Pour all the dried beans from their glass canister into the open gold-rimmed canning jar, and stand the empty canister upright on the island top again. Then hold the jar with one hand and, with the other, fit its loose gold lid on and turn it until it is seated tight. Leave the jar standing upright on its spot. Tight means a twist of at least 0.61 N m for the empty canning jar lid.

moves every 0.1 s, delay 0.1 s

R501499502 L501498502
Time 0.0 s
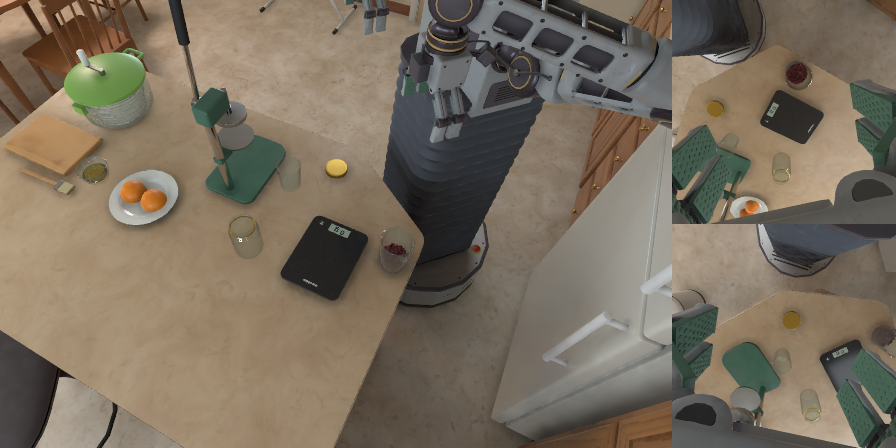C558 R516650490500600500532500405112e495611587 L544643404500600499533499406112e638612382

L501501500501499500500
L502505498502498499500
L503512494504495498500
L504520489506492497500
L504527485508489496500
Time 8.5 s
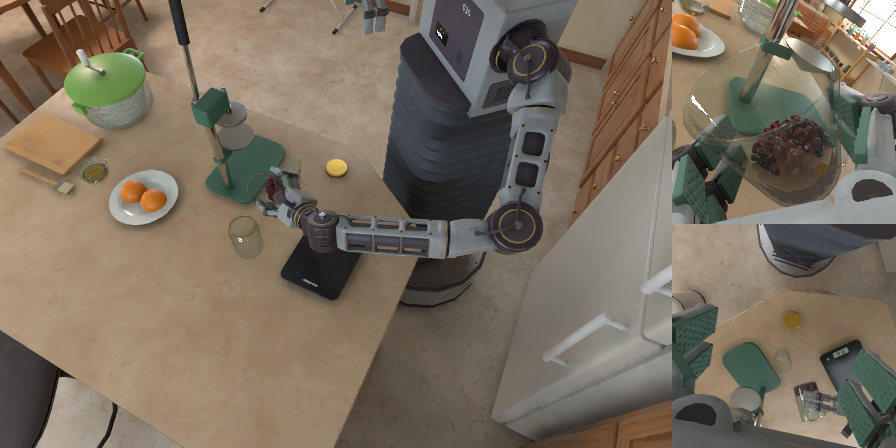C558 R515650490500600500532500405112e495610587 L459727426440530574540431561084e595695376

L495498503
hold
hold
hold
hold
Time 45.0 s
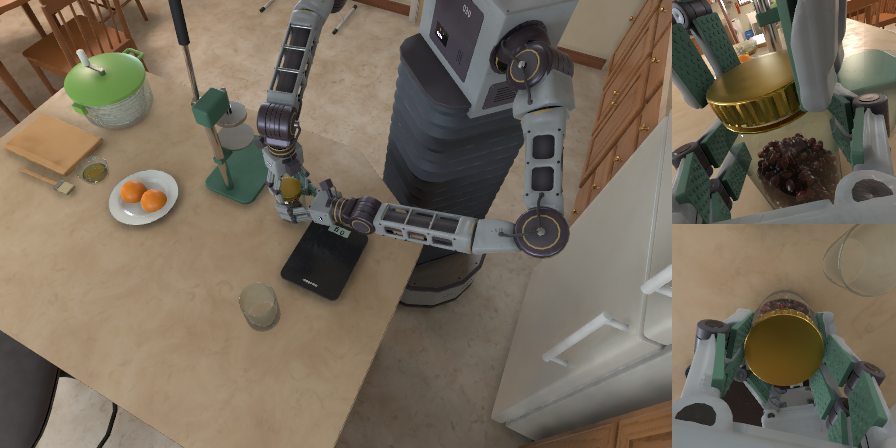C558 R469730427501600499578500563065e499647522 L470743429412525540541499591078e611696374

hold
hold
hold
hold
hold
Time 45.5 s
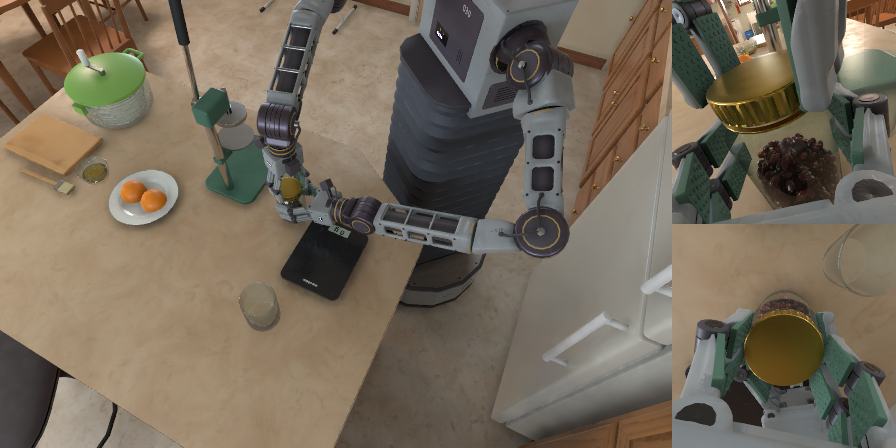C558 R469730427501600499578500563065e499647522 L470743429412525540541499591078e611696374

hold
hold
hold
hold
R502499503500498500526
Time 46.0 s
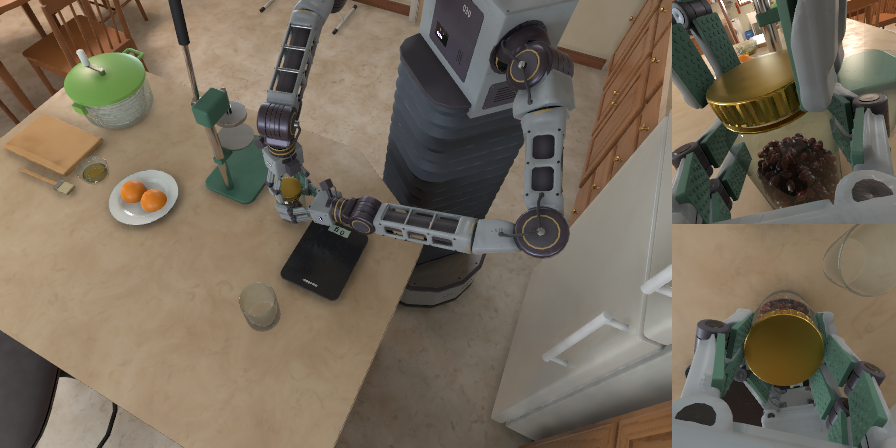C558 R469730427501600499578500563065e499647522 L470743429412525540541499591078e611696374

hold
hold
hold
hold
hold
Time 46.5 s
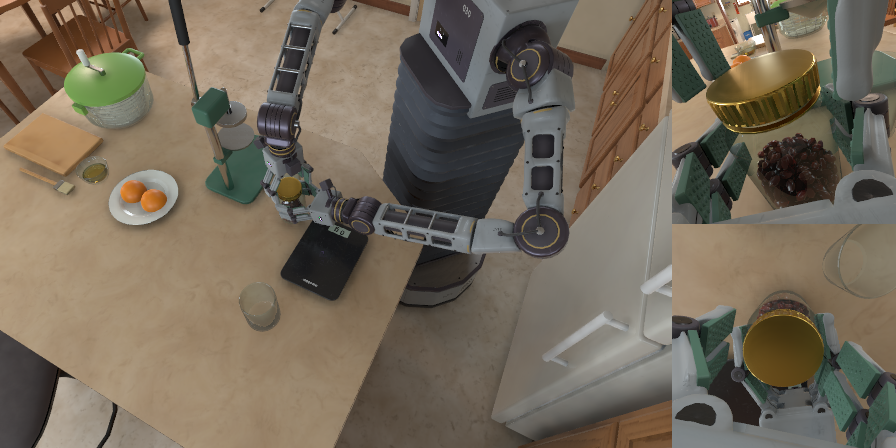C558 R469730428501600499577500564091e498647523 L470743429412525541542499591078e610695374

hold
hold
R501494502
R501488502
R503480504
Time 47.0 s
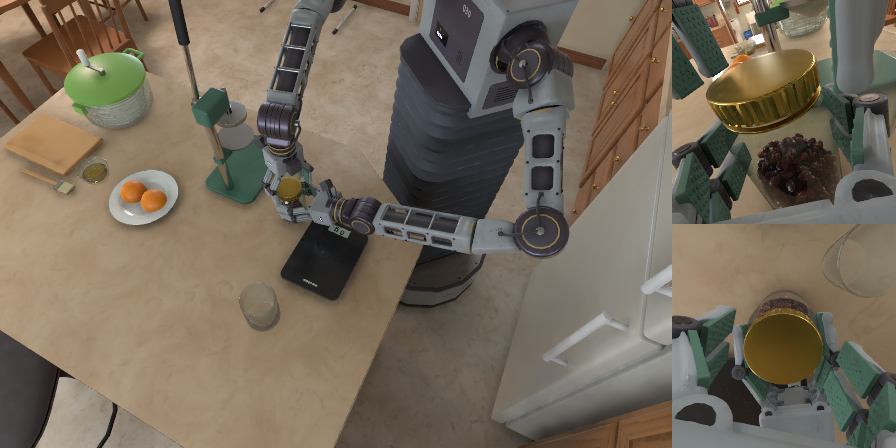C558 R469729428501600499577500564091e498647523 L470743429412525541542499591078e610695374

R505474508500500500507
R509469514 L499497500
R514468520500500500511 L494496496
R517468525 L488496491499499500500
R519470528500500499506 L482496486e478488497
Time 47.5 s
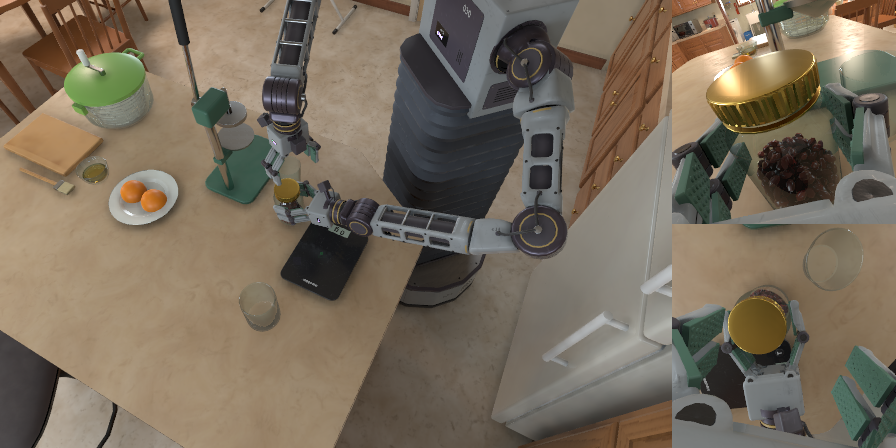C558 R474715434500600499577501564105e496637530 L468743427412525541542499591078e608694373

R517475526 L480496484e474484496
R514479521 L478495481
R512483517501500500500 L477497479
R510487513 L474496476
R506491509 L473497476
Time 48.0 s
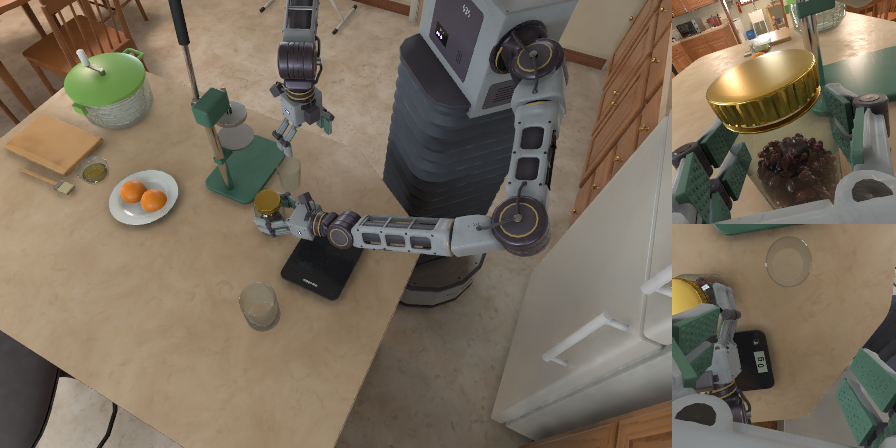C558 R481703445500600499577501564110e493625544 L456743417412525540541499591078e596685371

R504495506 L473497476
R502498503 L477499479
L482501484499499501500
L488504490
L495505495
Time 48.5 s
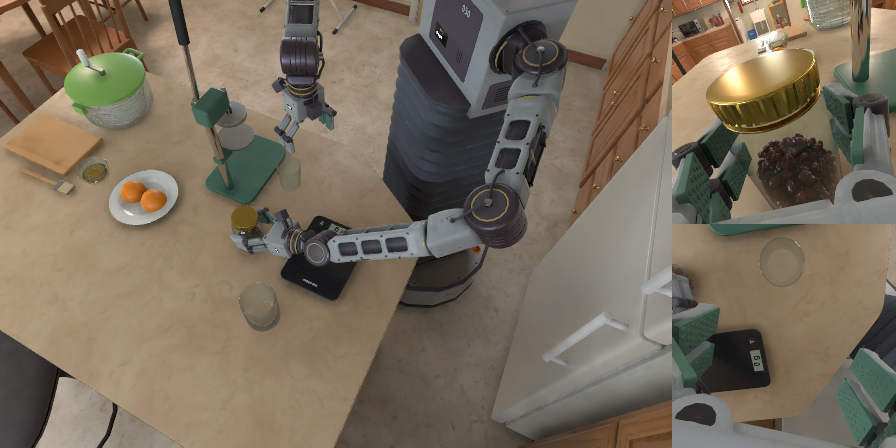C558 R482702446501600499577500564110e493623546 L443745405412525540541500591078e582679373

L499504499
L501502501
L502501502
hold
L501501502
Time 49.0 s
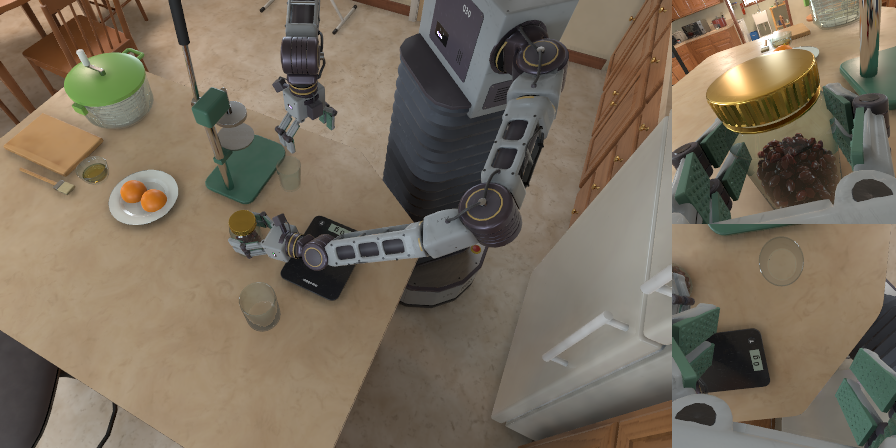C558 R482702446500600499577500564110e493623546 L442746404411524539541500591078e579680375

hold
hold
hold
hold
R499499502
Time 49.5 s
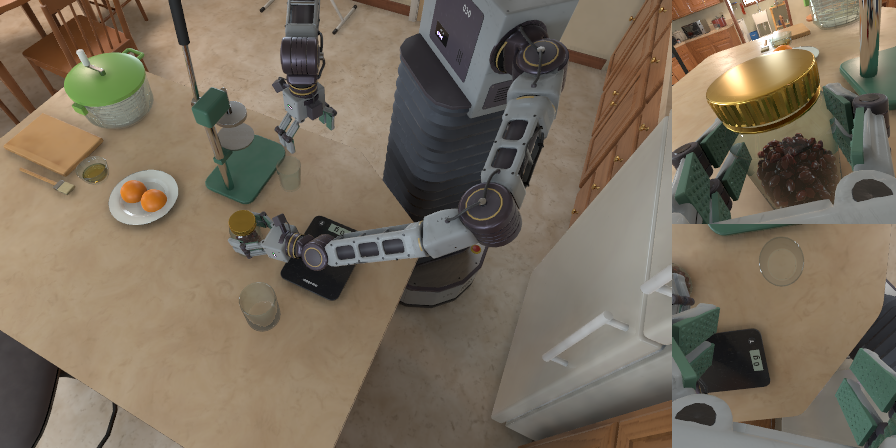C558 R482702446501600499577500564110e493623546 L442746404411524540541500591078e579680375

hold
hold
R501498501
hold
L501498501500500500500
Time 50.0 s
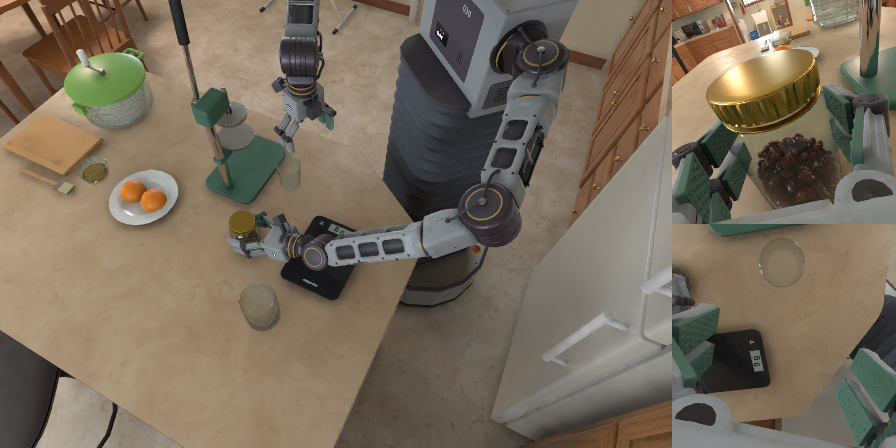C558 R482702446501600499577500564110e493623546 L442746404411524540541500591078e579680375

hold
hold
hold
L501498502
L501497502
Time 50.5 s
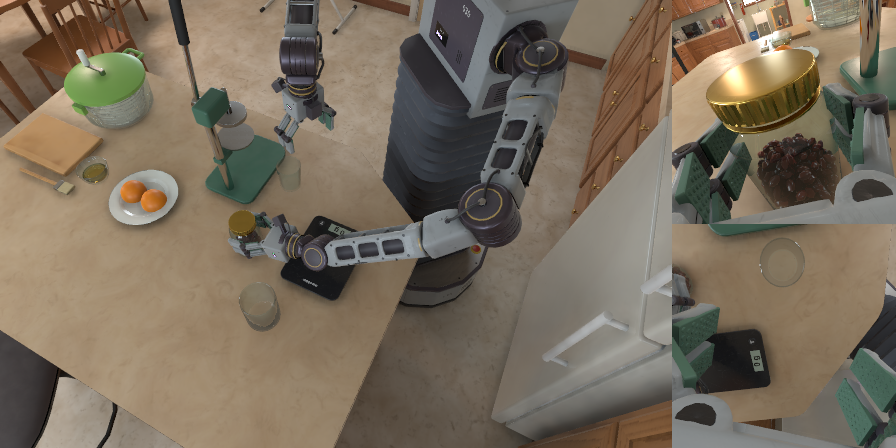C558 R482702446501600499577500564110e493623546 L442746404411524540541499591078e579680375

hold
hold
hold
L501498501500500500534
hold
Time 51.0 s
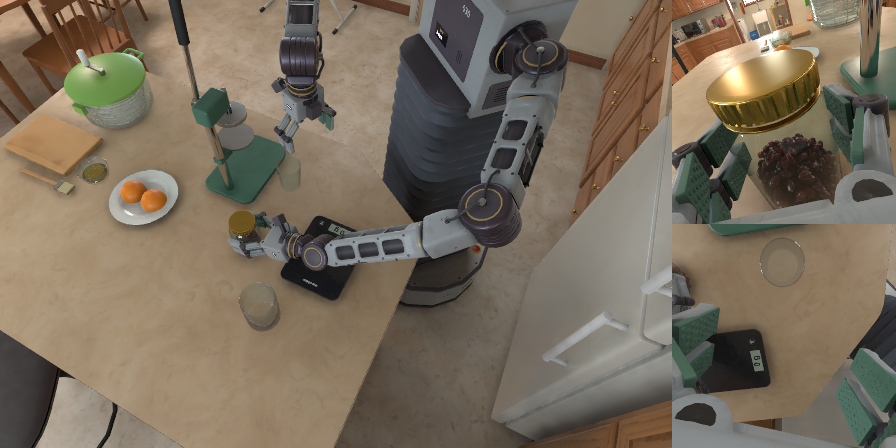C558 R482702446501600499577500564110e493623546 L442746404411524540541499591078e579680375

hold
hold
hold
hold
L502497502
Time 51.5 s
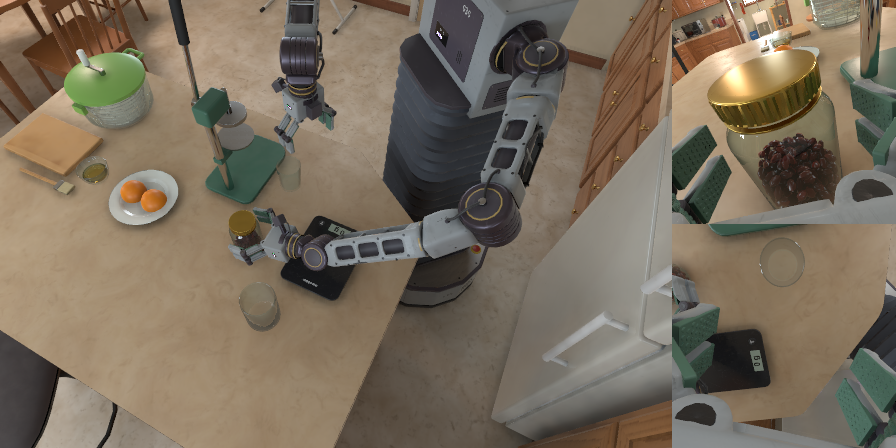C558 R482702446501600499577500564110e493623546 L442746403411524540541499591112e579680375

L504495502
L507489500
L511479497
L516470494
L521466492
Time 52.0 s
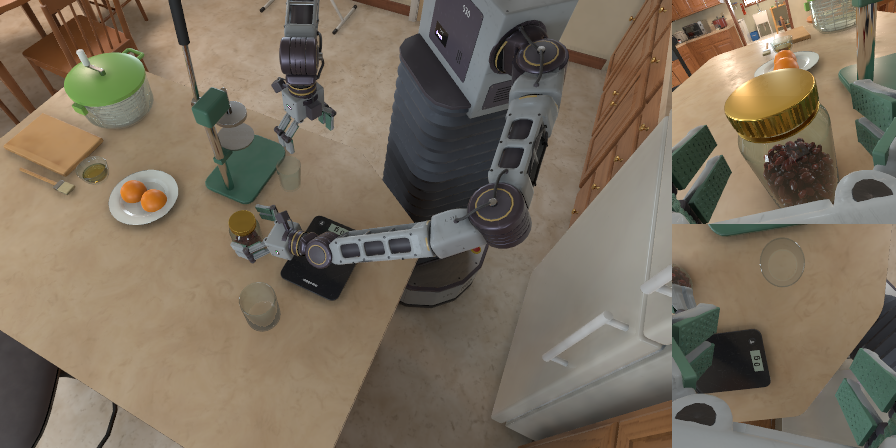C558 R482702446501600499577500564110e493623546 L445740402411524539540499591112e583677373

L525464490
L528465489
L529467489
L527471490
L522476492
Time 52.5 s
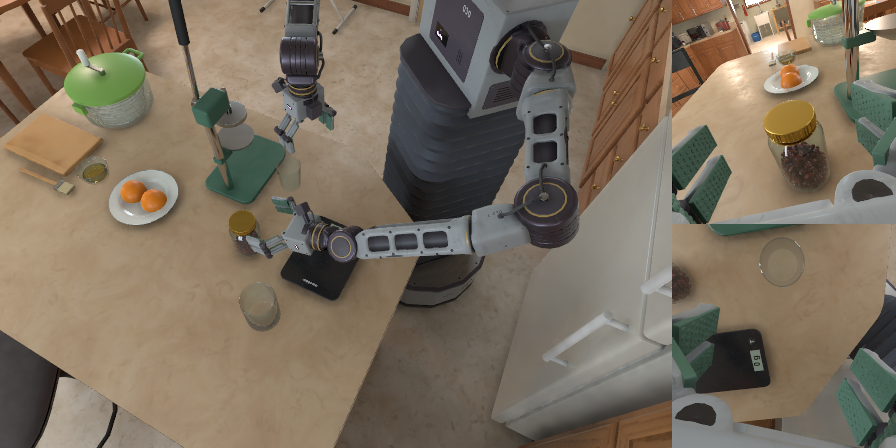C558 R482702446501600499577500564110e493623546 L459723396411524539540499592112e599665366

L515483495
R500499502 L508490498
L503495500
hold
hold
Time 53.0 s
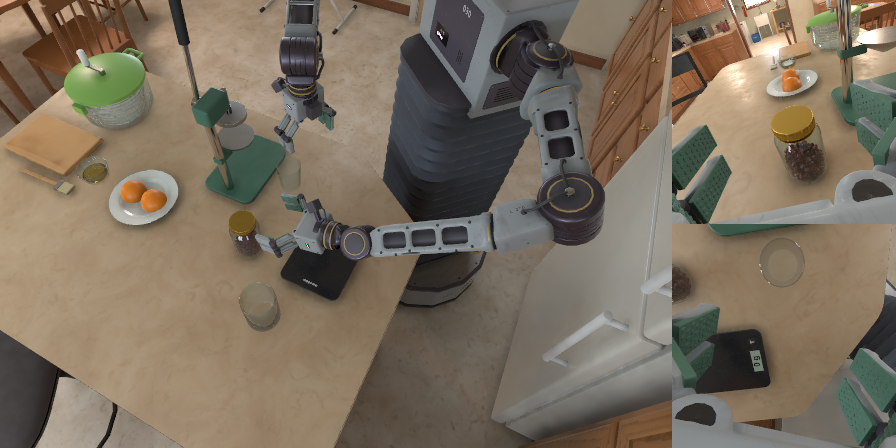C558 R481702446501600499577500564110e493623546 L464717394411524539540499591112e607660365

hold
hold
hold
hold
L501499501
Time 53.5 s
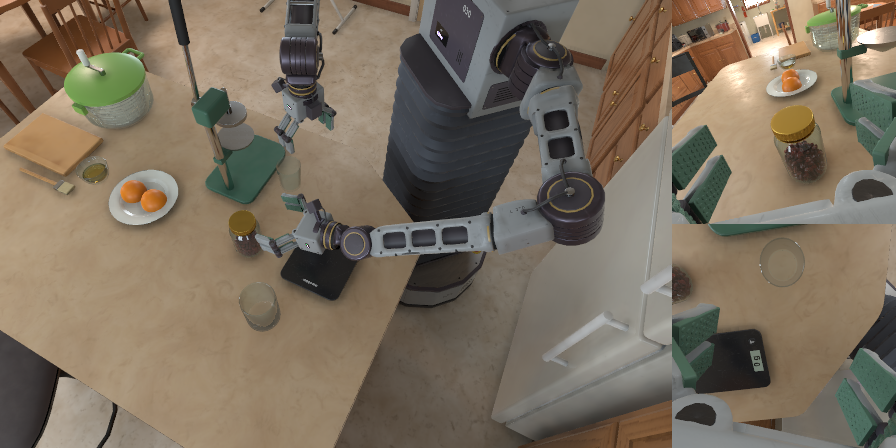C558 R482702446501600499577500564110e493623546 L465717394411524540541499591112e607660365

hold
hold
L501498502
hold
hold
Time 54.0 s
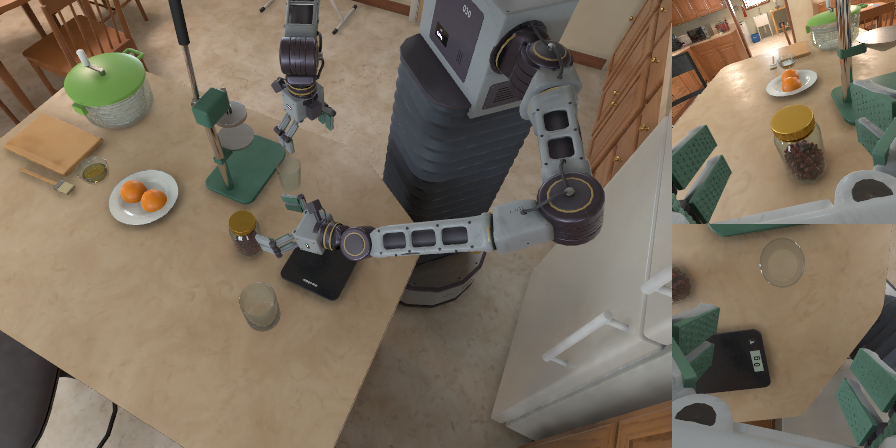C558 R481702446501600499577500564110e493623546 L465717394411524540541499591112e607660365

hold
hold
hold
hold
hold
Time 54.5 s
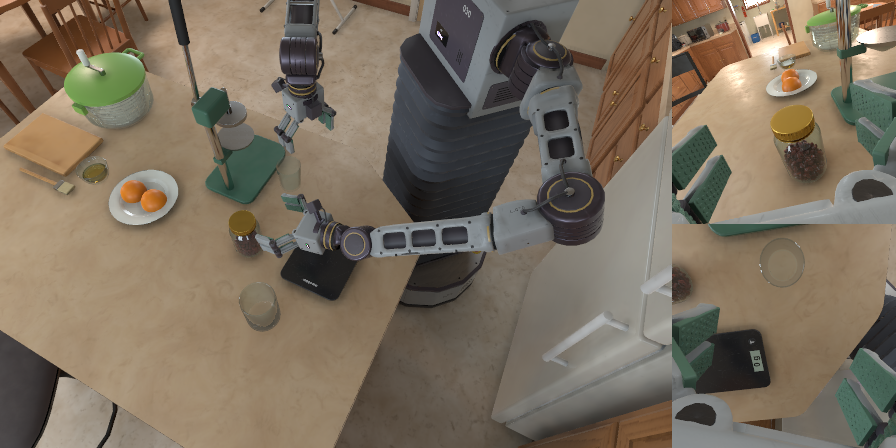C558 R481702446501600499577500564110e493623546 L465717394411524540541499591112e607660365

done
